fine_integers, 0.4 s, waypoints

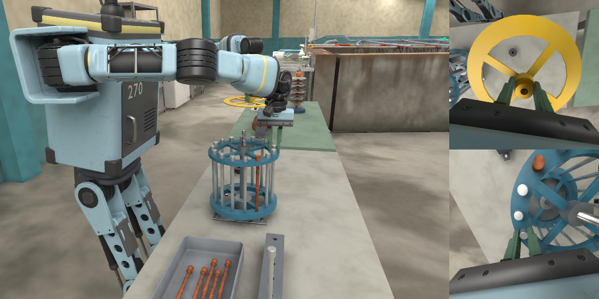R 518 24 233, 1 0 -100, -100 -2 -1, 15. L 393 361 325, -1 0 -100, 33 95 0, 37. Base. Camera 560 -950 571, -20 92 -34, 98 20 -1
51753,2395,23291,-22409,22010,-118,1500,39315,36090,32509,-5163,-30845,-12,3678,0,0,0

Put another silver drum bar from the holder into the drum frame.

51817,2319,23291,-22409,22010,-118,2800,39319,36070,32671,-5164,-30846,-17,2780,0,-13,0
